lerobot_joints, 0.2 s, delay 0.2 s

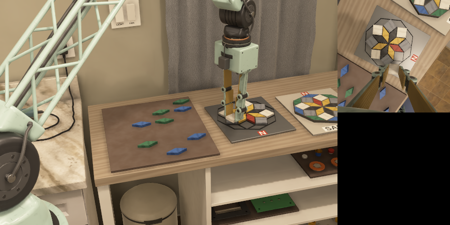R joints -17 49 91 1 41 14, 840 251 74, -3 0 -100, 4 -100 0, 38. Torso joints 151. Camera -43 -733 792, 47 74 -48, 83 -56 -6
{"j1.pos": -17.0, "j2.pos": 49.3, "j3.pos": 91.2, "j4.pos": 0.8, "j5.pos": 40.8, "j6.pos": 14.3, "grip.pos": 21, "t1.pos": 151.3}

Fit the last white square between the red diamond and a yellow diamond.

{"j1.pos": -15.4, "j2.pos": 52.6, "j3.pos": 86.1, "j4.pos": 0.0, "j5.pos": 41.2, "j6.pos": 11.8, "grip.pos": 19, "t1.pos": 151.4}
